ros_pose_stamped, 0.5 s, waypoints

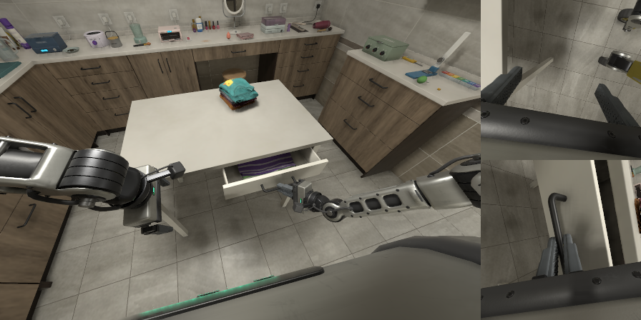R 383 -240 763, 74 47 -48, 53 4 85, 10. L 311 138 950, 18 -8 -98, -98 -5 -18, 110. Base. Head -12 52. Camera 112 -16 1344, 60 -13 -79, -21 -98 0
right_pose: {position: {x: 0.3832, y: -0.2400, z: 0.7630}, orientation: {x: 0.504, y: 0.698, z: 0.473, w: 0.188}}
right_gripper: {position: 0.0097}
left_pose: {position: {x: 0.3108, y: 0.1377, z: 0.9500}, orientation: {x: -0.720, y: 0.687, z: -0.094, w: 0.036}}
left_gripper: {position: 0.1100}
base: {forward: 0.0000, left: 0.0000, turn_left: 0.000}
head: {pan: -0.210, tilt: 0.908}

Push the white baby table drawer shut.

right_pose: {position: {x: 0.4600, y: -0.2346, z: 0.7649}, orientation: {x: 0.504, y: 0.693, z: 0.476, w: 0.195}}
right_gripper: {position: 0.0049}
left_pose: {position: {x: 0.3115, y: 0.1377, z: 0.9497}, orientation: {x: -0.720, y: 0.686, z: -0.094, w: 0.035}}
head: {pan: -0.208, tilt: 0.909}
